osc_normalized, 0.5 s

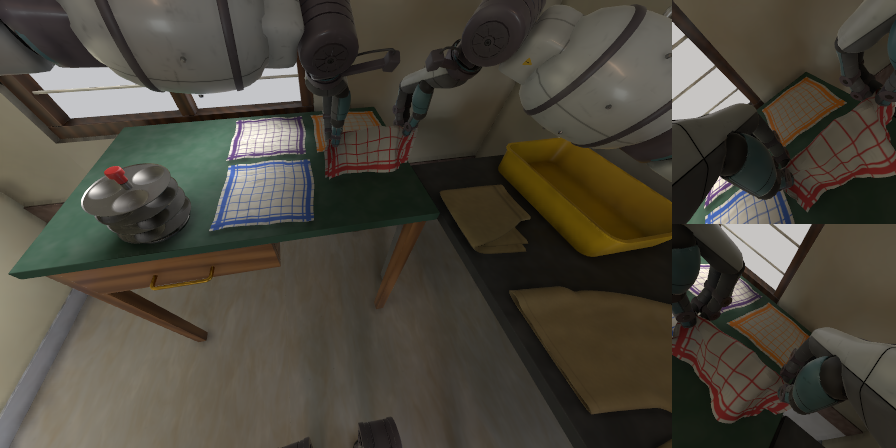R 732 -298 937, -1 0 -100, 99 14 -1, 0, tips 23 64 150, 30 81 154, 6 83 152. L 744 -114 937, 0 0 -100, -99 14 0, 0, tips 22 -49 153, 29 -67 154, 6 -60 155. Base. Head -12 52. Camera 249 -15 1231, 61 -12 -78, -20 -98 0

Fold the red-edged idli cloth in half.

[0.006, 0.000, 0.026, 0.000, 0.000, 0.000, 1.00, 0.000, 0.000, 0.000, 0.000, 0.000, 0.000, 0.000, 0.000, 0.000, 0.003, 0.000, 0.030, 0.000, 0.000, -0.014, 0.99, 0.000, 0.000, 0.000, 0.000, 0.000, 0.000, 0.000, 0.000, 0.000, 0.000, 0.000, 0.000, 0.000, 0.000]
